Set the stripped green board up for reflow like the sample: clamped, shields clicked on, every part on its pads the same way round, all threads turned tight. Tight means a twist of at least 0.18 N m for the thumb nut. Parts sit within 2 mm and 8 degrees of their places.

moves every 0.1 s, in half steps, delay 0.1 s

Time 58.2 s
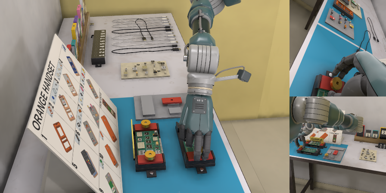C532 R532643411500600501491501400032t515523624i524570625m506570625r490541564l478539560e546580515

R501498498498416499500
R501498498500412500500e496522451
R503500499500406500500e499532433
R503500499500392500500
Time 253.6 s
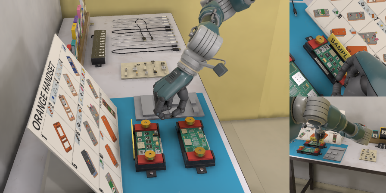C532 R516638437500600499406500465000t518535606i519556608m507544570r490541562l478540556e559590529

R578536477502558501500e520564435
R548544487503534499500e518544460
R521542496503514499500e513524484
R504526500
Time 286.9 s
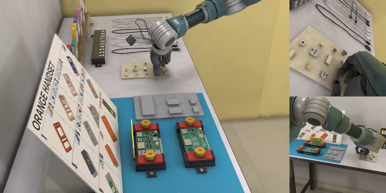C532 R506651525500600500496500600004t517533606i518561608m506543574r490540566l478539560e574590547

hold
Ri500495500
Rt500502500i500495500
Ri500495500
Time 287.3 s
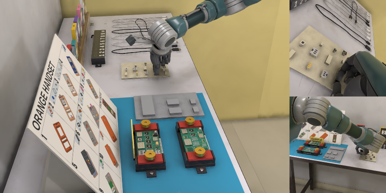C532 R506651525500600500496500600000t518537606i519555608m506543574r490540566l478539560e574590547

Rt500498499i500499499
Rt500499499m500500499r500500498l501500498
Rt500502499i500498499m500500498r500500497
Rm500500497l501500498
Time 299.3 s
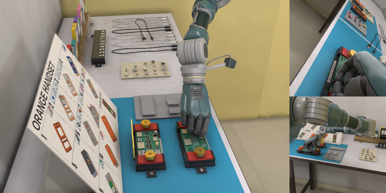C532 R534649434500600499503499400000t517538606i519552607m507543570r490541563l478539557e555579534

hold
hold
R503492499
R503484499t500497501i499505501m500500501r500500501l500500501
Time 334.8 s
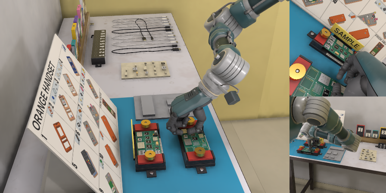C532 R524647430499600500400499493001t517535606i518559608m506543574r490540566l479539559e561603515

R503496499
hold
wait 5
R500480504e491488505
R498462516t500498500i500502500e488478515
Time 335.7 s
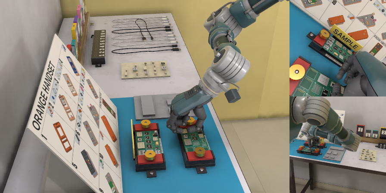C532 R524646430499600500400499493001t517535606i518559608m506543574r490540566l479539559e561602515

R489458549502500501500
R481470585504502500500
R474484614506502500500
R471494626506502500500e536454605
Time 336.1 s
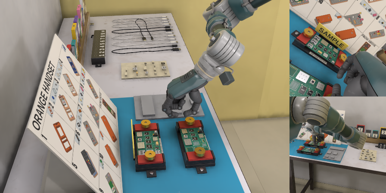C532 R521639443499600502400499494004t517533606i518561608m506543574r490540566l479539559e560597523

R472500631506502500500e543448603
R470498630506502500500e548444596
R470500630506502500500e551444587
R470500630506502500500
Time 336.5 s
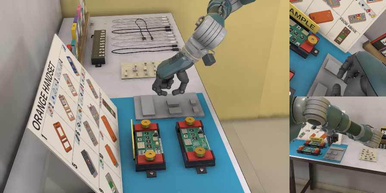C532 R514638469499600506400499495004t517533606i518561608m506543574r490540566l479539559e569588543

R470498630506502500500
R472498631506502500500
R471498633506502500500
R471498633506502500500
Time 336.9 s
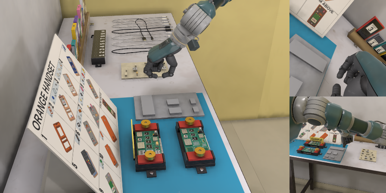C532 R508639496499599510400500496004t517533606i518561608m506543574r490540566l479539559e579577558

R470498630506502500500
R470498630506502502500
R470500630506502502500
R471502626506502500500e523464518
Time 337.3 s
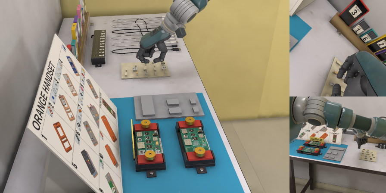C532 R501639523499599514400499498004t517533606i518561608m506543574r490540566l479539559e589568566

R476516609506502500500
R480532587
R490546548
R498544516
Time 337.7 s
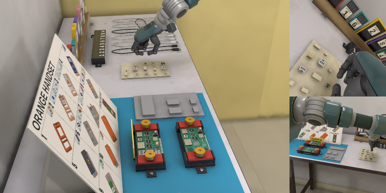C532 R496643544499599517400500499004t517533606i518561608m506543574r490540566l479539559e592564568

R503528497
R503510497
hold
hold
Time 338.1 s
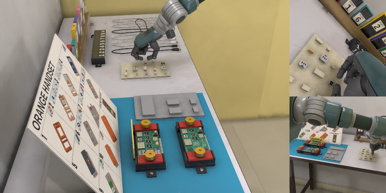C532 R496648545499599517400499499004t517533606i518561608m506543574r490540566l479539559e591566567

hold
R501508496
R504518495500498500500
R503522497
R503516499
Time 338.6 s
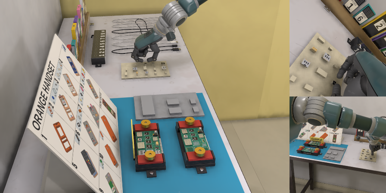C532 R496651545499599517400500498004t517533606i518561608m506543574r490540566l479539559e591567567

hold
R503502497
hold
hold
hold
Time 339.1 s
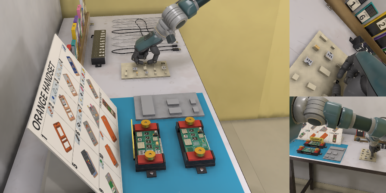C532 R496653545499599517400499498004t517533606i518561608m506543574r490540566l479539559e590568566

Rt500505500i500495500
hold
Ri500495500
Ri501495500
Rt500497499i500499499
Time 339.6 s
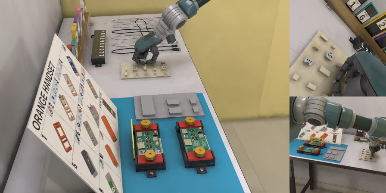C532 R496652545499599517400499498000t517537606i518557608m506543574r490540566l479539559e590568566

Rt500498499i500499498m500500498r500500498l500500499
Rt500500499i500498499l500500498
Rm500500497r500500498
R501494498r500501498
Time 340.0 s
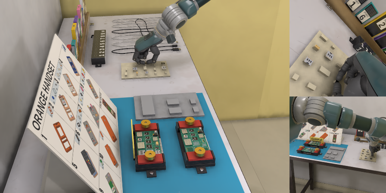C532 R496653545499599517400499498000t517536606i519555607m506543572r490540564l479539558e590568566

R503486499l500500499
R503484499m500500499
Ri500499499
hold
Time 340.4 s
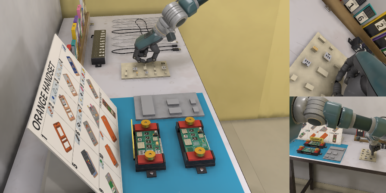C532 R496651545499599517400499498000t517536606i519554608m506543571r490541563l479539557e591567567

hold
R501474498i500499500
R503450493500496500500
R514436465500474500500
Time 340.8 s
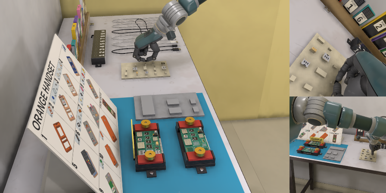C532 R496648545499599517400499498000t517536606i519554608m506543570r490541563l478539557e591566567

R526446429500450500500
R537466396498426499500
R542486379498412499500
R543498371496406499500
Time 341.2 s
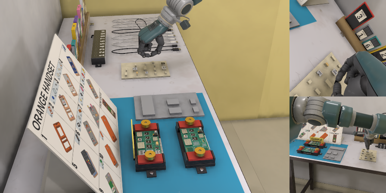C532 R501639530494599515408500461000t517536606i519554608m506543570r490541563l478539557e594561569

R544500369496406499500
R544500367497404497500
R544500367499404497500
R542500366497404497500e439534465
